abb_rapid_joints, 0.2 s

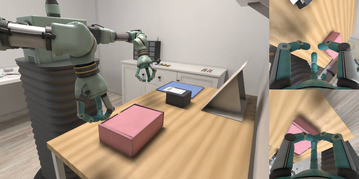R joints 96 40 -100 103 -113 87 25, 516 -166 142, 8 14 -99, -98 -19 -11, 0, tips 0 -8 133, 7 3 133, -6 3 134. L joints 81 81 -90 138 -131 66 36, 411 288 143, 45 -29 -85, 87 -8 49, 24, tips 0 20 133, 17 -10 133, -17 -10 133. Torso joints 362. Base. Camera 862 -453 396, -56 76 -33, 80 60 1
T_ROB_R: MoveAbsJ [95.6,40.3,-99.8,102.9,-113.1,87.2,25.3], vmax, fine, tool0;
T_ROB_R: g_MoveTo 0.0;
T_ROB_R: Set_thumb [0.0,-8.4,133.1];
T_ROB_R: Set_index [6.7,3.4,133.4];
T_ROB_R: Set_middle [-5.7,2.8,133.9];
T_ROB_L: MoveAbsJ [81.3,80.9,-90.4,137.8,-131.0,65.6,36.0], vmax, fine, tool0;
T_ROB_L: g_MoveTo 23.9;
T_ROB_L: Set_thumb [0.0,20.0,132.8];
T_ROB_L: Set_index [17.4,-10.0,132.7];
T_ROB_L: Set_middle [-17.2,-9.9,132.6];
Set_torso [361.6];
Set_base [0.0,0.0,0.0];

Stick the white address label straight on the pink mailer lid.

T_ROB_R: MoveAbsJ [95.5,40.3,-99.8,102.9,-113.2,87.2,25.4], vmax, fine, tool0;
T_ROB_R: Set_thumb [0.0,-5.7,131.3];
T_ROB_R: Set_index [1.8,0.7,130.0];
T_ROB_R: Set_middle [-0.2,0.0,130.2];
T_ROB_L: MoveAbsJ [82.8,83.3,-96.6,134.6,-129.3,53.2,34.9], vmax, fine, tool0;
T_ROB_L: g_MoveTo 23.6;
T_ROB_L: Set_thumb [0.0,19.9,132.8];
T_ROB_L: Set_index [17.6,-10.2,132.9];
T_ROB_L: Set_middle [-16.8,-10.2,132.8];
